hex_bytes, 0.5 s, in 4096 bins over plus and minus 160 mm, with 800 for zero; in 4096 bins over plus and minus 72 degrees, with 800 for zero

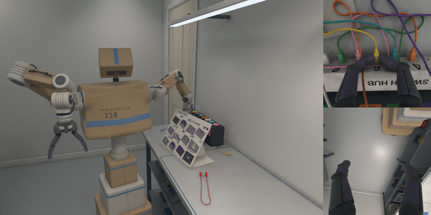R -409 430 879, 0 100 0, 89 0 46, 126, tips 0 -74 146, 0 74 147. L 206 669 1708, -2 100 0, -29 0 96, 4, tips 0 9 144, 0 -11 145. Base. Camera 699, 0 25 97, 100 0 0

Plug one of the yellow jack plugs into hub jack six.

7FE81C7F88038008000008008008008008008008707FF67B79A82E823D93800A3C95A80052AA398038047FF
